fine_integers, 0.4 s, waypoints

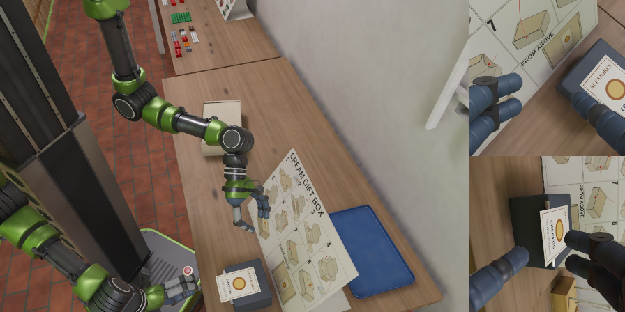R 430 -87 113, 53 75 -40, 29 28 91, 29, tips 0 -24 145, 12 23 146, -12 22 146. L 513 132 210, 52 -10 -85, -15 -99 2, 40, tips 0 29 145, 12 -28 147, -12 -28 147. Base. Camera 744 -326 1052, -36 56 -74, 87 50 -4
43018,-8678,11313,8156,22711,15199,2935,0,-2376,14523,1151,2297,14632,-1151,2240,14641,51330,13193,21037,29543,-2149,8505,4000,0,2883,14546,1152,-2845,14684,-1151,-2811,14659,0,0,0

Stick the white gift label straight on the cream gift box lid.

46355,-6817,8353,7807,22303,15686,2928,0,-2348,14486,1152,2338,14623,-1151,2310,14632,51298,13196,21061,29536,-2146,8518,3970,0,2823,14492,1151,-2834,14690,-1152,-2715,14614,2,2,-2
